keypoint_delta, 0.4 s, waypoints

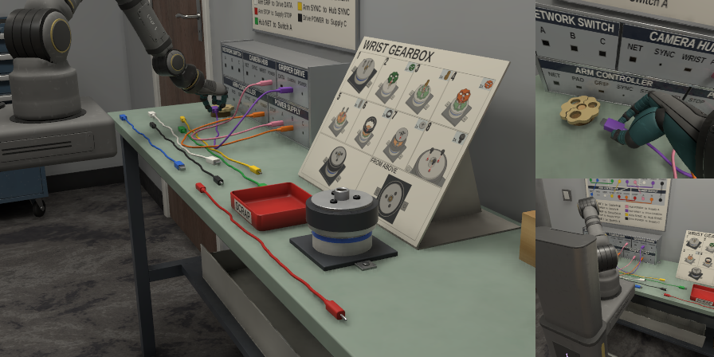R -152 382 1882, -4 82 58, 99 -4 12, 6, tips 13 26 104, 13 50 105, 6 38 53. Base. Camera 1224, -1 30 96, 100 4 0

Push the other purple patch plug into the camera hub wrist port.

R487460480541504498529504486t502516495i503487495m500500500 B500500500
